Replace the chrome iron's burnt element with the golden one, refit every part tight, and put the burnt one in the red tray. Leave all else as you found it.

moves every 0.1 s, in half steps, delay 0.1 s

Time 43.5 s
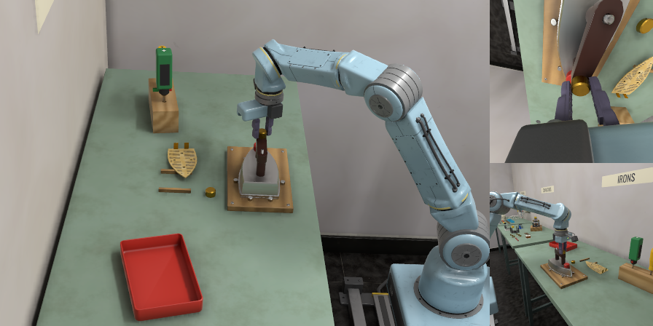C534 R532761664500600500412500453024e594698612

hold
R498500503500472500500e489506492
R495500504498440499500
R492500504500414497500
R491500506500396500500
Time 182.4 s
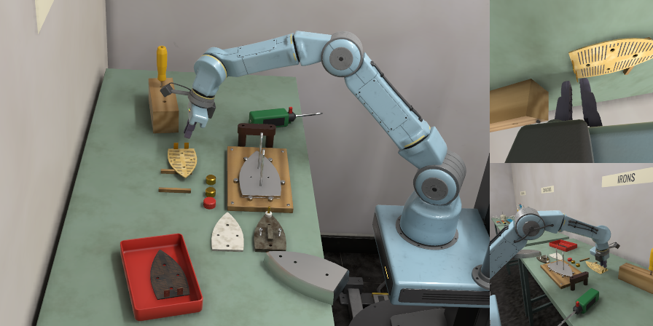C534 R482783691467594488513492401012e577714689

R501538496
R500532497
R499522494
R502512494
R501504496
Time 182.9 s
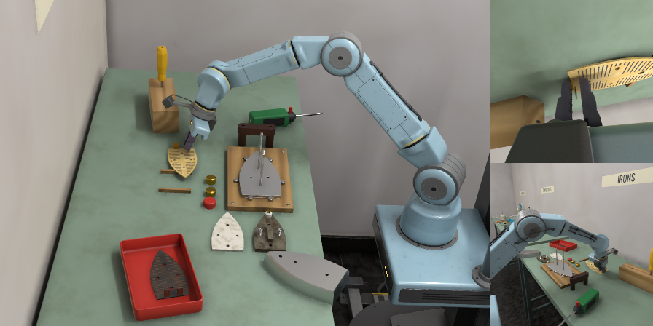C534 R482790690464592486515491402012e577715690

hold
R500500500499500502488
hold
hold
hold
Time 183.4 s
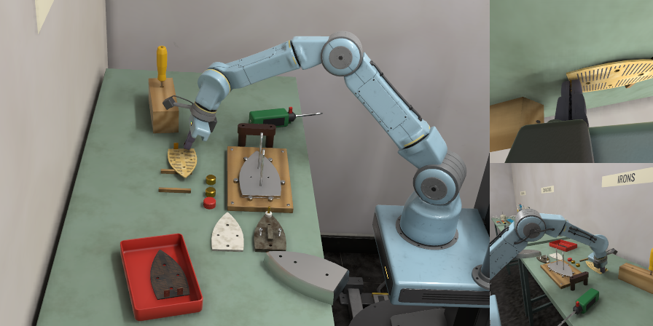C534 R482790690463592486515490402001e577715691

hold
hold
hold
hold
R501474498501496498500
R502446497501486498500
